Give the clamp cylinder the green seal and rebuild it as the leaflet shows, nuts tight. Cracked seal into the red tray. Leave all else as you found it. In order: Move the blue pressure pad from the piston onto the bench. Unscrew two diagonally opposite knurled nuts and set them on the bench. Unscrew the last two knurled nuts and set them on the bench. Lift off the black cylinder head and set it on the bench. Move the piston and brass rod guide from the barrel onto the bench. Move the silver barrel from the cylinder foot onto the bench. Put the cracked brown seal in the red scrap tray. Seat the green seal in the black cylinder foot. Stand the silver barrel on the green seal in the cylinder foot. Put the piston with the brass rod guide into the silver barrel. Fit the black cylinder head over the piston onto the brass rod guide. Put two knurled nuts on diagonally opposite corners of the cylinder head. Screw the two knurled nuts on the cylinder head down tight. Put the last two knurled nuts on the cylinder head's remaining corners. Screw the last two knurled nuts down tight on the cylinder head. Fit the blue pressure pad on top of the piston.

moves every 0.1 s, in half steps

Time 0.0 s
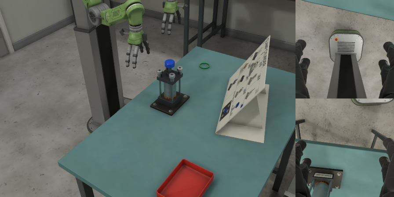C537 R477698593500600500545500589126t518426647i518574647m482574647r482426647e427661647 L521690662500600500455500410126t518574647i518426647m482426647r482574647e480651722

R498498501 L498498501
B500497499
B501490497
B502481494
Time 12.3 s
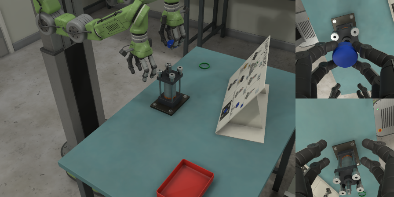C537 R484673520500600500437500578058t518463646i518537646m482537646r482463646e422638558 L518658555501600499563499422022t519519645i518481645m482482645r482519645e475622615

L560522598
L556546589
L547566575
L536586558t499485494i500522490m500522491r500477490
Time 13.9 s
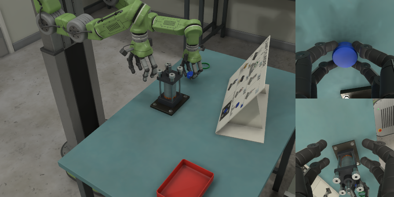C537 R485673521500600500437500578058t518463646i518537646m482537646r482463646e422638558 L542726592500600500563500422022t519519645i518481645m482482644r482519645e479659636

L500524503t499485494i500523490m500522491r500478490
L498514501t499487495i500520492m500519492r500481492
Lt499489496i500517493m500516494r500483493
hold
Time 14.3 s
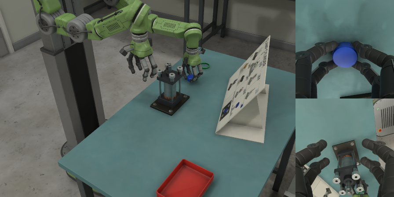C537 R485673521500600500437500578058t518463646i518537646m482537646r482463646e422638558 L543729592500600500563500422023t519520645i518481645m482482645r482519645e479660636

hold
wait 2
L499500498
hold
hold
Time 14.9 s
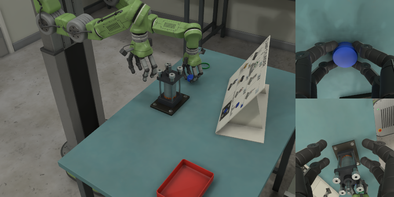C537 R485673521500600500437500578058t518463646i518537646m482537646r482463646e423638558 L543729592500600500563500422023t519520645i518481645m482482645r482519645e479660636

hold
R499500506500508500500t500503500i500497500m500497500r500503500 L497498503t499491497i500513496m500512496r500487496
R502500512500516500500t500505500i500495500m500495500r500505500 L497496503t500497499i500505499m500504499r500495499
R507500518500526500500t500505500 Lt500501500i500499500m500499500r500501500
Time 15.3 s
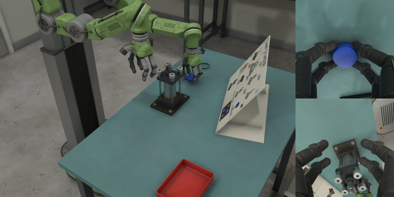C537 R485673522500600500442500581054t518465646i518535646m482535646r482465646e423638558 L543729592500600500563500422024t519520645i518480645m482481645r482520645e479660636

R510502525500536500500t500505500i500495500m500495500r500505500 Lt500501500
R513504528500542500500t500505500i500495500m500495500r500505500 Lt500502500i500499500m500499500r500501500
R512504531500546500500t500504500i500495500m500495500r500505500 L498496501t500502500i500498500m500498500r500502500
R514502530499548498500t500503499i500495499m500495499r500505499 L498484501t499506500i500494500m500493500r500506500
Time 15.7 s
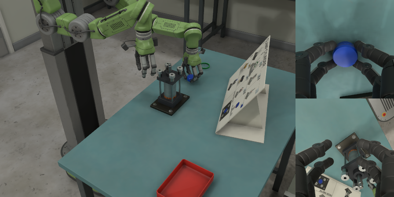C537 R488674528500600500473500596041t518472646i518529646m482529646r482471646e424639560 L542729592500600500563500422030t519523646i518478646m482478645r482523646e478660636

R512502531499546498500t500501500i500499500m500499500r500501500 L498472501t499514501i500485501m500485501r500515501
R506502521502528499500t500503500i500496500m500496500r500504500 L500476500t499515501i500483501m500483501r500516501
R501500507502510499500t500499501i500501501m500501501r500499501 Li500488501m500488501
Rt500499500 L497498500t500504500i500495500r500505500
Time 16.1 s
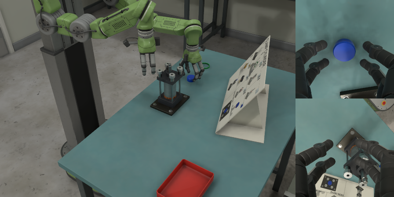C537 R490675531500600500490500600038t518473647i518527647m482527647r482473647e424640562 L543725592500600500563500422061t518539646i518462647m482462646r482538647e478659636

Rt500499500
hold
hold
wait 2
R499498506500506500500 L498490501t500496500i500504500m500504500r500496500
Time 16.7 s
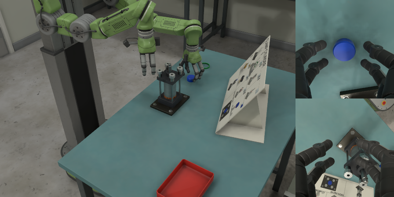C537 R490675531500600500490500599039t518472646i518528647m482528647r482472647e424640562 L543725592500600500563500422062t519539646i518461647m482461646r482539647e478659636

R505500516500524500500 L497466500t500490500i500510500m500509500r500490500
R511502527500542500500 L495442494500508500500t500498500i500503500m500503500r500497500
R513504533500548500500 L490426478500530500500t500499500i500501500r500499500
R513504533500548500500 L487416464500550500500t500496500i500504500m500504500r500496500
